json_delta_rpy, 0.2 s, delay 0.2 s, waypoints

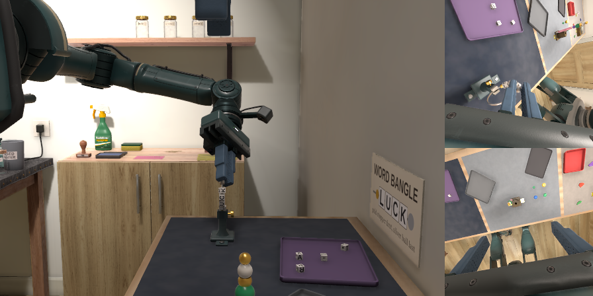R 391 -144 1059, 0 0 -100, 0 -100 0, 110. L 383 347 827, 0 -73 -69, -55 -58 61, 11. Base. Camera 410 -530 1008, -3 99 -14, 100 4 0

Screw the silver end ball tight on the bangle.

{"right": {"position": {"x": -0.1, "y": 0.0, "z": 0.2}}, "left": {"position": {"x": -1.9, "y": -2.1, "z": 2.0}, "rotation": {"roll": 3.4, "pitch": -19.6, "yaw": -19.4}, "grip": 0.07}, "base": {"forward": -0.4, "left": 0.3, "turn_left": 0.0}}
